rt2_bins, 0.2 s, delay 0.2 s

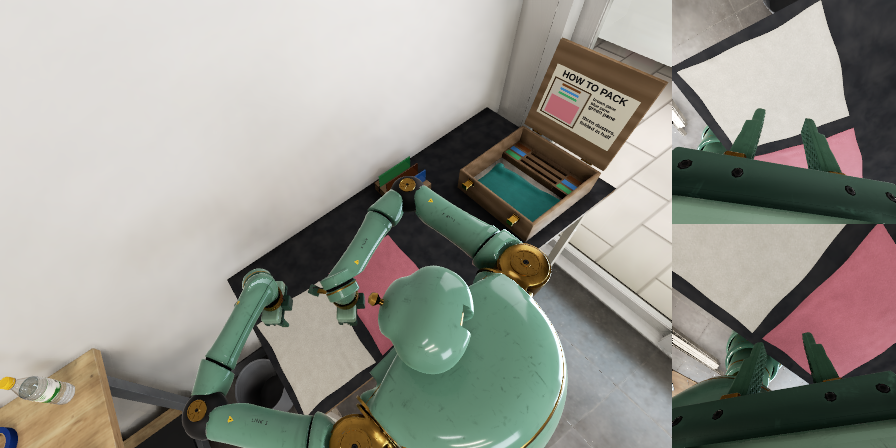R 334 49 195, 1 0 -100, 72 -69 1, 44. L 470 192 194, -1 0 -100, 72 -70 0, 44. Base. Camera -21 175 1203, 50 -24 -83, -65 -73 -19

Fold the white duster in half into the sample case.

0 128 128 128 128 128 128 154 128 128 128 128 128 128 153 127 131 130
